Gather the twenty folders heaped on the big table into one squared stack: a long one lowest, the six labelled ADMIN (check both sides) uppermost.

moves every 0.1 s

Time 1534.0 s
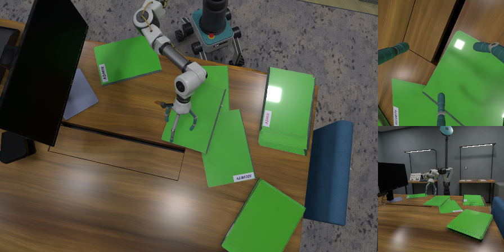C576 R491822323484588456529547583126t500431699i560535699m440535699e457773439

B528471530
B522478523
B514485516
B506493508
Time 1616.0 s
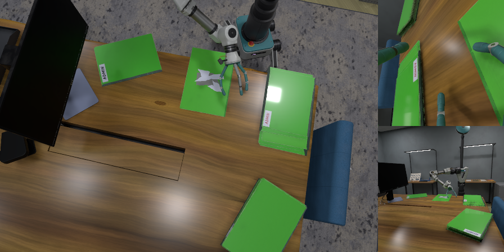C576 R566840382521546414489589545126t500431700i560535699m440535700e484768487

hold
hold
hold
hold
B498502496
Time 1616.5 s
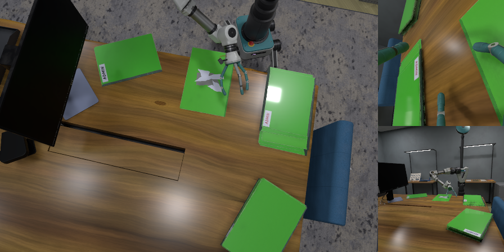C576 R567840382522545414489589544126t500431700i560535699m440535700e483768487

B492508485
B484517470
R503497503 B477525456
B471532444
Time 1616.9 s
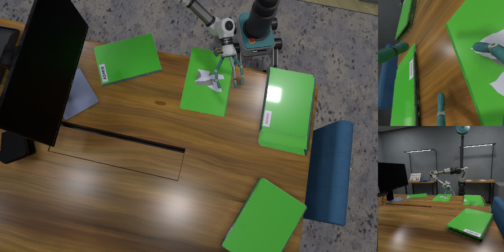C576 R558841394514546412493589545126t500431700i560535699m440535700e485768506

B467537436
B464539431
B464539431
B467537435
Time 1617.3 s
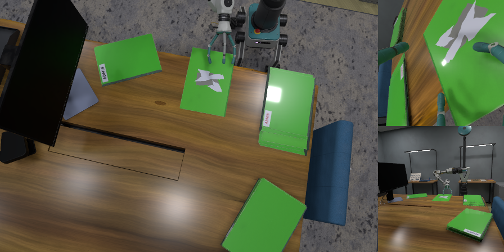C576 R546840428496545411502589545126t500431700i560535699m440535700e496768552

B471532442
B476525452
B482518466
B491509482
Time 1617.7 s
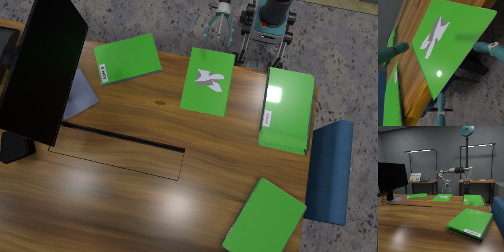C576 R541840453483545412508589544126t500431700i560535699m440535700e510768584

hold
hold
hold
hold
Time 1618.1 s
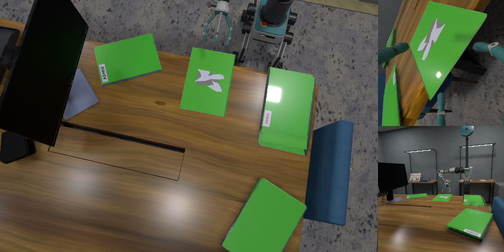C576 R540840454482545413509589544126t500431700i560535699m440535700e510768586

hold
hold
hold
hold
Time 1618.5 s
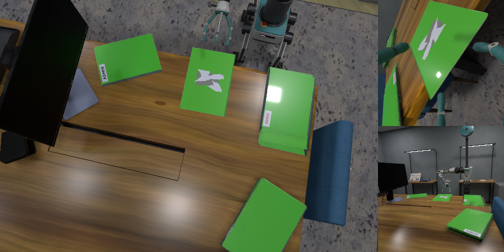C576 R540840454482545413509589545126t500431700i560535699m440535700e511768585

hold
R500512500496500501500t500502500i498498500m502499500
R500524500492500502500t500508500i493495500m507496500
R499536500489499502500t500511500i490494500m510494500
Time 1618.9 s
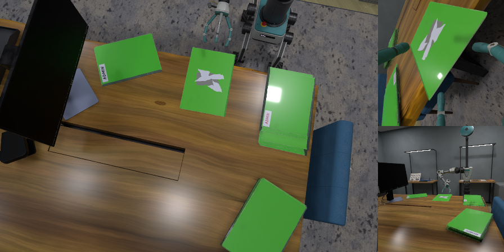C576 R540843454481542411508591541120t500433700i557533699m442534700e511770584

R499538498488499502500t500511500i489494500m510494500
R499531493490499502500t500511500i489494500m510494500
R498521486493499501500t500512500i489494500m510494500
R498511481t500512500i489494500m510494500
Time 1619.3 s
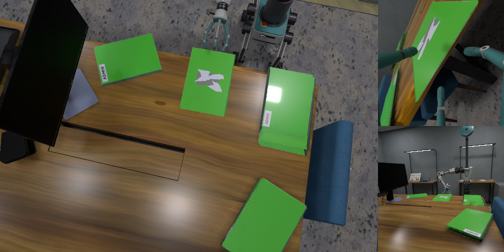C576 R539853452482531407506595530089t500449700i543525699m455526700e511779578

R497504478t500512500i490494500m510494500
R497500477t500504499i495497499m505497499
R496499478t500515497i481489496m519489496
R497497482t500502500i499499500m503498500
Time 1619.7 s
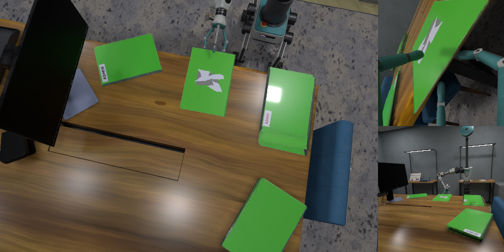C576 R538854444482530406506596529063t500461699i532518698m467519698e512782574

R498494486t500511499i489493499m512493499
R500491492t500495501i508505502m493504502
R501490496
R501492499t500494501i508505501
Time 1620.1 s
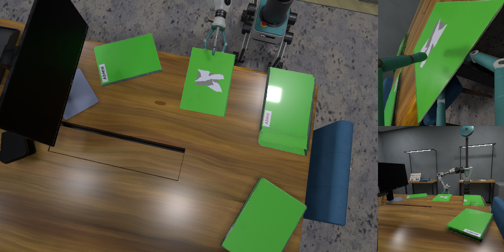C576 R537851440482530406506595529059t500463699i530518699m469518699e512782573

hold
Rm498500500
hold
hold
Rt500511501
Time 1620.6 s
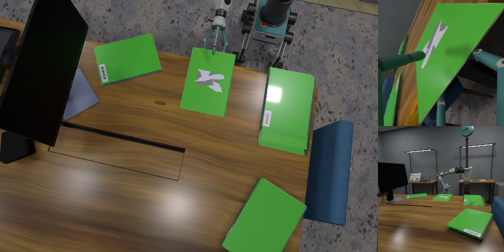C576 R537850440482530406506595529065t500461699i533520699m466520699e512782573

Rt500518497
Rt500522495
Rt500521494
Rt500519494
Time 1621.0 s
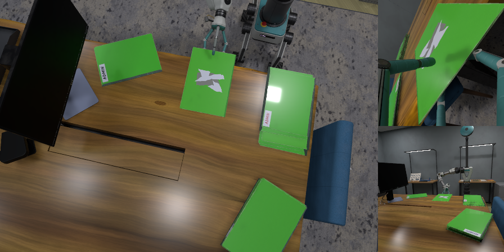C576 R537850440482530406506595529049t500485695i533520699m466520699e512782573

Rt500516495
Rt500515495
Rt500513496
Rt500512496
